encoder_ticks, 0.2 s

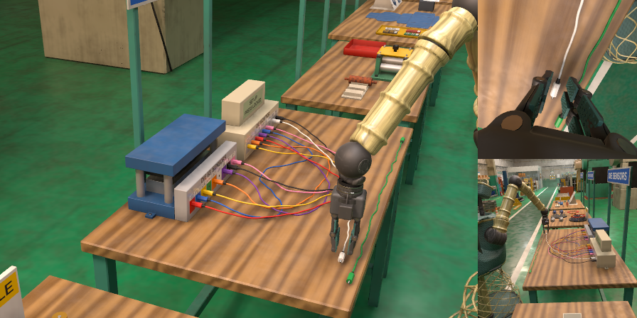R joints 150 -11 11 107 7 -42 -42, 695 -46 893, 0 0 -100, -79 61 0, 28. Torso joints 486. Base. Camera 1402 1054 1715, -32 -85 -42, -94 35 2
3758,1920,2171,3265,2123,1572,1567,28,486,0,0,2048

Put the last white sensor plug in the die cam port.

3742,1918,2171,3270,2122,1596,1568,28,486,0,0,2048
